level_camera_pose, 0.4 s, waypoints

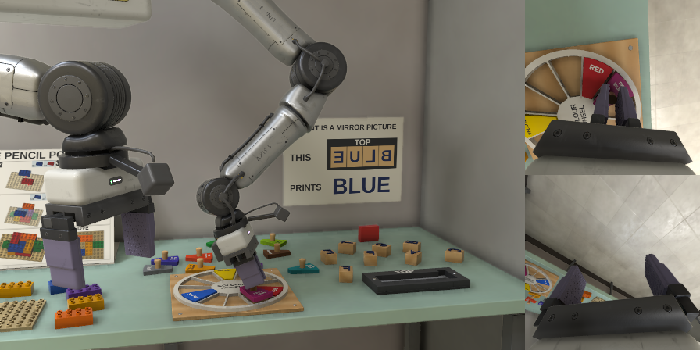R -169 180 586, 6 100 2, -50 5 -87, 94. L -19 362 1051, 40 92 -6, -12 -1 -99, 14. Base. Camera 413, 0 15 99, 100 1 0
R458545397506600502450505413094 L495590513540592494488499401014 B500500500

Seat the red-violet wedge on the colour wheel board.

L495593513540592494488499401000
